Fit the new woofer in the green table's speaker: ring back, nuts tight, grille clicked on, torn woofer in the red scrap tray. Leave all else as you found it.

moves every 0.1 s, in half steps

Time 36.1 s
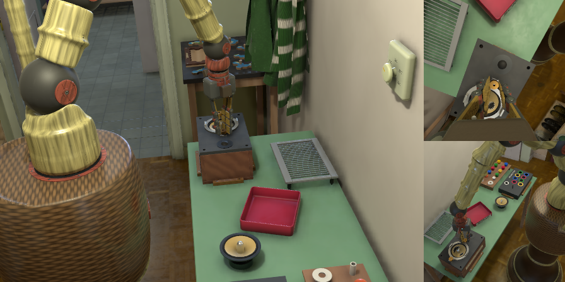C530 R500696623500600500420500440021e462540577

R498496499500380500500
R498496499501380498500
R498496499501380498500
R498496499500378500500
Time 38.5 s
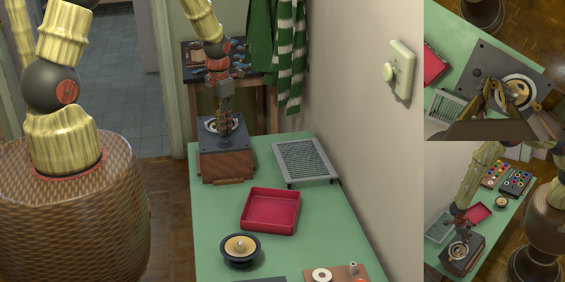C530 R500696623500600500440500580020e461539576

hold
R498490496500500500511
R498492496
R498494496
R499496497500510500500
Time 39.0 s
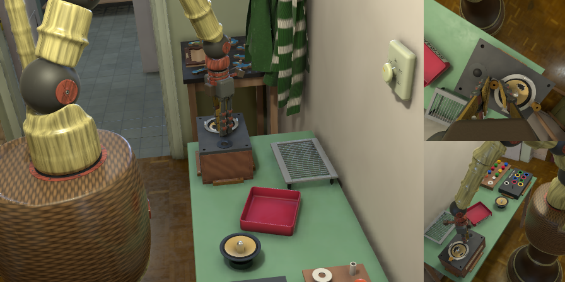C530 R500695623500600500440500580027e461539576

R499500497500548500500
R500500500500590500500
R498498499500616500500
R498496499500620500500
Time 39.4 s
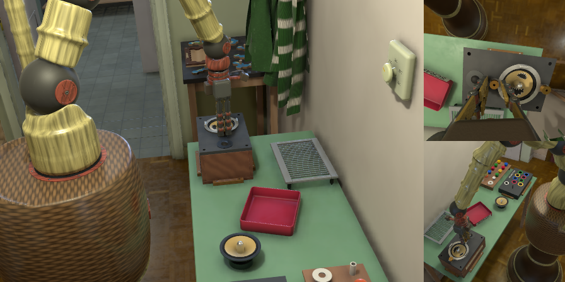C530 R500696623500600500486500599032e461540576

R498496496500622500500
R498496496500622500500
R498496496500622500500
R498496499500620500500
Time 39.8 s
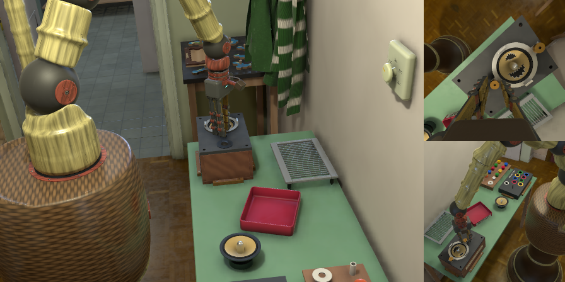C530 R500696623500600500564500577032e461540576

R498496499500620500500
R498496499500620500500
R499496497500622500500
R499496497500622500500
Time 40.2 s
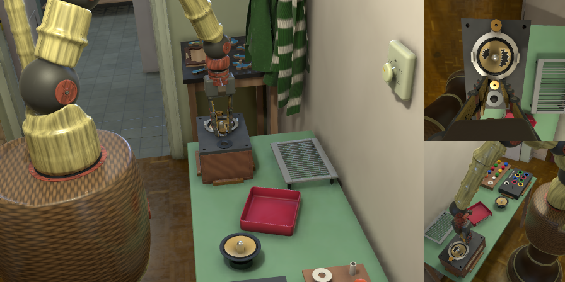C530 R500696623500600500600500504032e461540576

R498496496500622500500
R498496496500622500500
R497496498500620500500
R498496499500620500500
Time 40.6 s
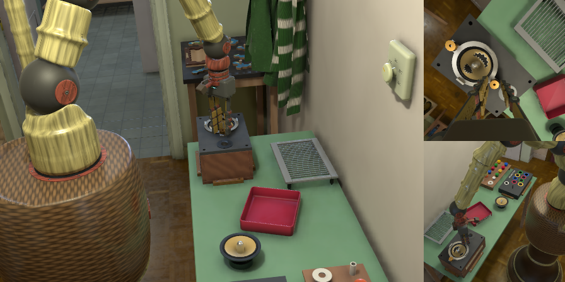C530 R500696623500600500570500428032e461540576

R498496499501622498500
R499498497501622498500
R498498496500622500500
R499496497502620501500
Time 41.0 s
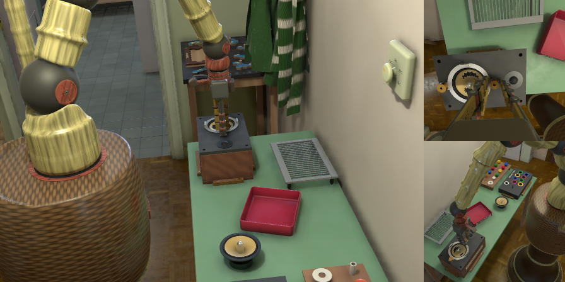C530 R500696623500600500494500400032e461540576

R499496497502620501500
R499496497500620500500
R497496498500622500500
R498496499500622500500
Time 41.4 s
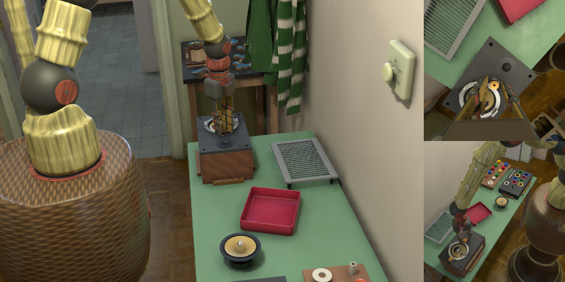C530 R500696623500600500422500437032e461540576

R497496498500622500500
R499496497500622500468
R498496496500620500500
R499496497500614500500
